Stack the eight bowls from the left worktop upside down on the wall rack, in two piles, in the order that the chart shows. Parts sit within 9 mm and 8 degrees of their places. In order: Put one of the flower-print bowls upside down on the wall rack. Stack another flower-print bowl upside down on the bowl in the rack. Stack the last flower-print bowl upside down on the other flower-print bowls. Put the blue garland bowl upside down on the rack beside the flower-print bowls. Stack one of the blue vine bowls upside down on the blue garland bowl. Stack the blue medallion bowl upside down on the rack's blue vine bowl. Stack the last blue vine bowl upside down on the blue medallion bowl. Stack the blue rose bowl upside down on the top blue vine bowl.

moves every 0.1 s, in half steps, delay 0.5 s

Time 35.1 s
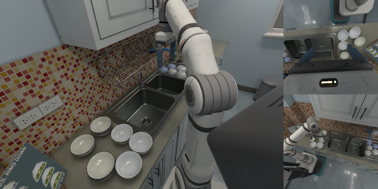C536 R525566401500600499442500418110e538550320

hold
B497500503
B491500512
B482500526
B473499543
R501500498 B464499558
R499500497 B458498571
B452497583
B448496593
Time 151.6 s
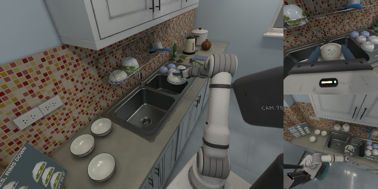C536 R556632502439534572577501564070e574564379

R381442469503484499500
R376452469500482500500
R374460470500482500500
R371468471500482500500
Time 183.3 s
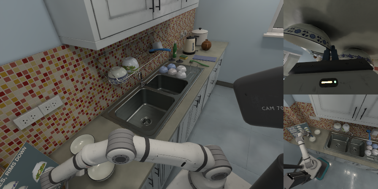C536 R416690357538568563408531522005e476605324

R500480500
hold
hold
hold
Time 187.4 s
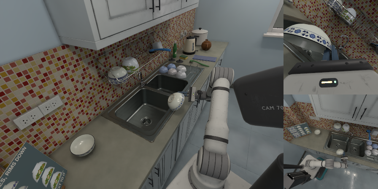C536 R567670483409496540532430564005e600600409

R614522549522546544500
R598536540521542544500
R580548532520536541500
R552560522516526533500
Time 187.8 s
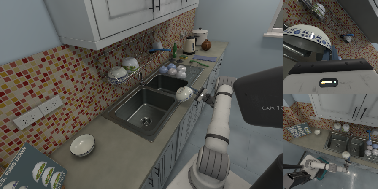C536 R594671498433464565569437535005e609618413

R524566515512516523500
R503556508507508514500
R493540506503502508500
R492520503
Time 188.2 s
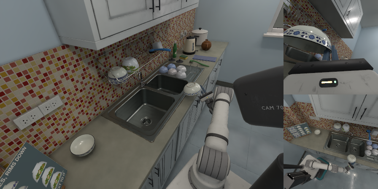C536 R618677508472438573591458500005e610640418

R495506502
hold
R497496501501500503500
hold
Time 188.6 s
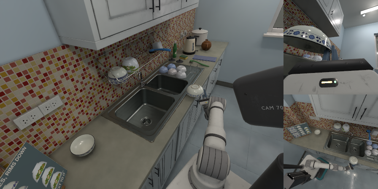C536 R624690510489430570595472486005e607656420

hold
R498508504500496504500
R496518505501492507500
R495522507501492509500
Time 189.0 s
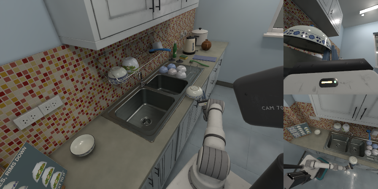C536 R623692510489430570595472487005e607657420

R496518505501492509500
R498514504501494509500
R498510504500496504516
R499504502
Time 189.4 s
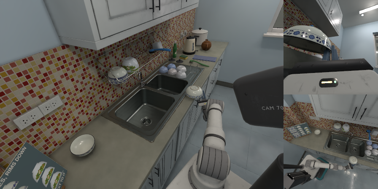C536 R623693511489429570596474488005e606661420

R500500500
hold
hold
hold
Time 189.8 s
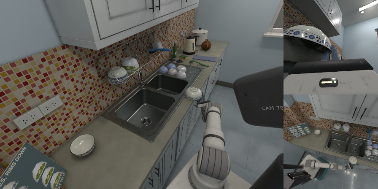C536 R622697512490428569598480493005e605666420

R500502500
R502512496
R505524489
R512538481
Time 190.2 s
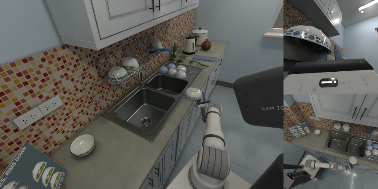C536 R622698512490428569598480494021e605666420

R519544476496498500500
R540534467485492500500
R555514458475486498500
R547484451464476498500
R521464446452468499540
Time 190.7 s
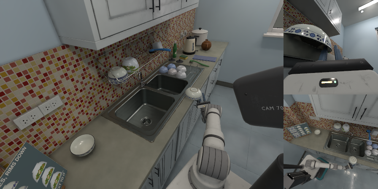C536 R623701511490428569598480494021e606670419

R491444450446464499540
R467436460445466501540
R448430478444470500540
R438428493441474496540
